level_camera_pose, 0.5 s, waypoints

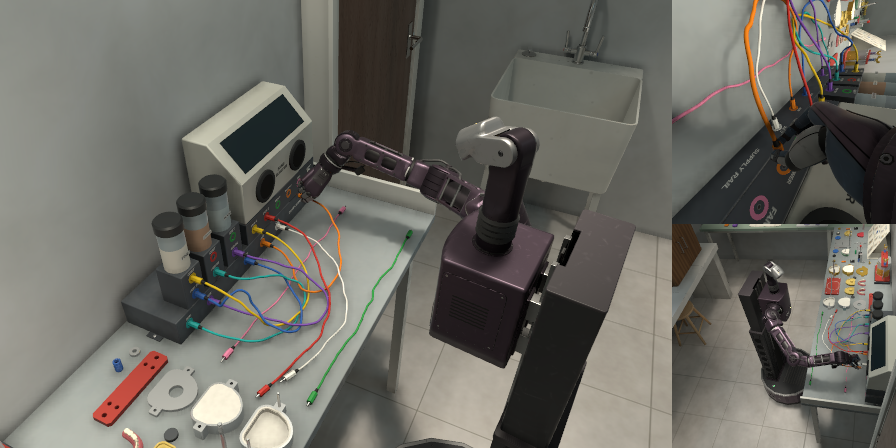R -80 901 1267, -47 76 46, -43 25 -87, 3, tips 13 29 104, 14 50 106, 6 38 52, -9 36 47, -18 35 42. Base. Camera 1012, 0 62 79, 100 0 0
R480725567453576546457525413003t500500500i500500500m500500500r500500500l500500500 B500500500

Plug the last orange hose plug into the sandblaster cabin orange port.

R477726568453576545459526413001t504513496i502485494m500499501l501499501
